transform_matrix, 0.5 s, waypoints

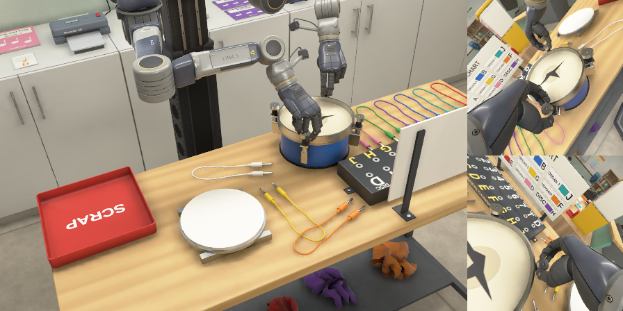R 519 42 134, 0 -1 -100, 97 22 -1, 19, tips 17 30 124, 23 64 125, 6 64 125, -10 40 62, -21 39 57. L 364 231 134, -1 0 -100, -87 49 1, 29, tips 14 -25 124, 24 -69 126, 6 -69 126, -10 -42 56, -22 -42 51. Base. Camera 1361 -614 866, -71 37 -60, 50 86 -6
right matrix: -0.225 0.974 -0.004 0.519 0.974 0.225 -0.006 0.042 -0.005 -0.005 -1.000 0.134; gripper: 0.019; thumb: 0.017 0.030 0.124; index: 0.023 0.064 0.125; middle: 0.006 0.064 0.125; ring: -0.010 0.040 0.062; little: -0.021 0.039 0.057
left matrix: -0.488 -0.873 -0.007 0.364 -0.873 0.488 0.001 0.231 0.002 0.006 -1.000 0.134; gripper: 0.029; thumb: 0.014 -0.025 0.124; index: 0.024 -0.069 0.126; middle: 0.006 -0.069 0.126; ring: -0.010 -0.042 0.056; little: -0.022 -0.042 0.051
base: 0.000 0.000 0.000

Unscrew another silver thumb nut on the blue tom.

right matrix: -0.829 0.559 -0.003 0.520 0.559 0.829 -0.005 0.040 -0.001 -0.006 -1.000 0.133; gripper: 0.005; thumb: 0.016 0.046 0.119; index: 0.022 0.057 0.123; middle: 0.006 0.055 0.122; ring: -0.010 0.041 0.058; little: -0.021 0.041 0.053
left matrix: -0.954 -0.300 -0.001 0.365 -0.300 0.954 -0.004 0.231 0.002 -0.003 -1.000 0.134; gripper: 0.030; thumb: 0.015 -0.024 0.124; index: 0.024 -0.069 0.125; ring: -0.010 -0.040 0.065; little: -0.022 -0.040 0.057
